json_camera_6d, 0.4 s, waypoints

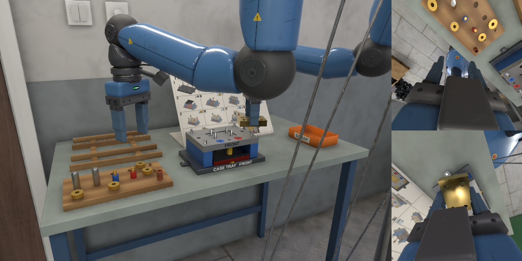R 190 -39 909, 2 95 31, 2 31 -95, 59. L -153 3 642, 1 95 31, 55 -27 79, 60. Base. Camera 384, -1 -95 -31
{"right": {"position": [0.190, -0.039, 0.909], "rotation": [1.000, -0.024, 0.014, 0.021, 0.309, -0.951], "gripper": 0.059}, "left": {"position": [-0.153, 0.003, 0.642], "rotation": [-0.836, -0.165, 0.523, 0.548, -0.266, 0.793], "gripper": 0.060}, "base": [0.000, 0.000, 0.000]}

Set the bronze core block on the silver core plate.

{"right": {"position": [0.114, -0.043, 0.892], "rotation": [0.954, -0.105, 0.281, 0.299, 0.293, -0.908], "gripper": 0.046}, "left": {"position": [-0.153, 0.003, 0.641], "rotation": [-0.836, -0.166, 0.522, 0.548, -0.268, 0.792], "gripper": 0.060}, "base": [0.000, 0.000, 0.000]}
